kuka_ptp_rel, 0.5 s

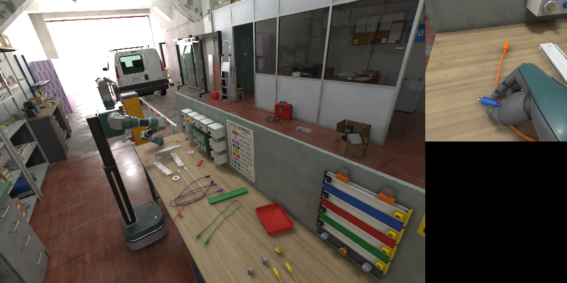R joints 73 -1 -127 105 -164 85 -4, 410 166 875, 27 52 -81, 87 -50 -4, 2, tips 15 34 125, 16 58 126, 7 44 68, -9 40 60, -21 40 54. Torso joints 799. Base. Camera -1 -1808 1763, 41 80 -44, 86 -50 -11

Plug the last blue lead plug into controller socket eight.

PTP_REL {A1 2.08, A2 0.03, A3 1.95, A4 -0.27, A5 3.98, A6 -1.15, A7 -2.87}
GRIP(0.5)
SET_thumb({thumb_x 0.0, thumb_y 3.1, thumb_z -0.9})
SET_index({index_x 0.9, index_y -2.9, index_z -1.1})
SET_middle({middle_x 0.1, middle_y 0.7, middle_z -3.1})
SET_ring({ring_x 0.1, ring_y 0.8, ring_z -1.6})
SET_little({little_x -0.6, little_y 2.2, little_z -2.6})
